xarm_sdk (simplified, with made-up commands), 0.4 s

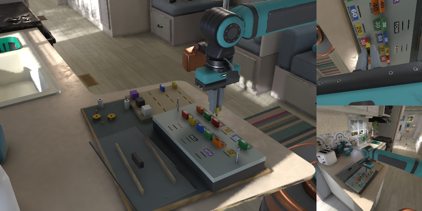R 663 -235 122, 0 -1 -100, 94 -33 0, 7. Camera 1342 208 608, -61 -60 -51, -69 73 -3
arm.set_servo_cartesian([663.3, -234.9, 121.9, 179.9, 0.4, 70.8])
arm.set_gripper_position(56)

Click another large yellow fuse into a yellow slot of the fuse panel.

arm.set_servo_cartesian([670.6, -196.8, 90.2, 180.0, -0.1, 71.2])
arm.set_gripper_position(2)
